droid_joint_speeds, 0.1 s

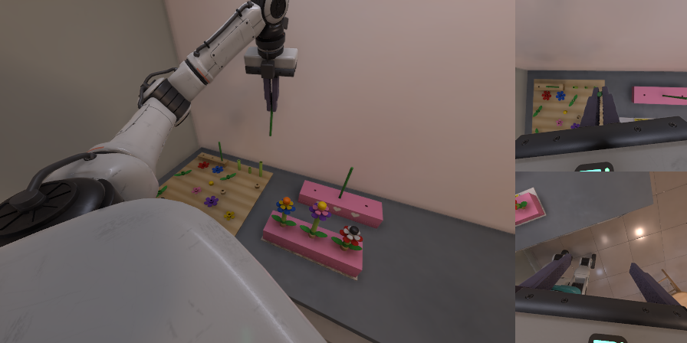R joints -29 130 54 112 128 -92 51, 366 -246 340, 0 0 -100, 0 -100 0, 128. L joints 92 60 -56 81 67 -112 45, 530 495 339, 28 20 -94, 58 -82 0, 7. Torso joints 393. Base. Head 51 40. Camera 124 66 552, 48 60 -64, 78 -63 0

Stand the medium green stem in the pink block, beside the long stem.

[0.02, 0.04, 0.02, -0.06, 0.04, -0.05, -0.02, 0.00, 0.46, -0.40, -0.54, -0.17, 0.34, 0.18, 0.07, 1.00, -0.024, 0.000, 0.000, 0.00, 0.00, 0.00]
